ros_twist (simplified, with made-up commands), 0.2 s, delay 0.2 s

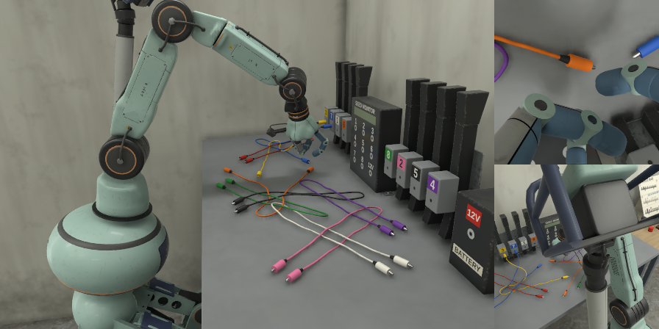R 492 52 56, 22 26 -94, 60 72 34, 36, tips 0 28 102, 21 13 132, -21 12 132. Base. Camera 197 -1059 447, 9 94 -33, 99 -12 -6

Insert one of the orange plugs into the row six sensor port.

twist: {linear: {x: 0.000, y: -0.005, z: -0.055}, angular: {x: 0.00, y: 0.01, z: 0.03}}
gripper: {position: 0.035}
thumb: {thumb_x: 0.000, thumb_y: 0.000, thumb_z: 0.000}
index: {index_x: 0.000, index_y: 0.000, index_z: 0.000}
middle: {middle_x: 0.000, middle_y: 0.000, middle_z: 0.000}
cmd_vel: {linear: {x: 0.000, y: 0.000}, angular: {z: 0.00}}
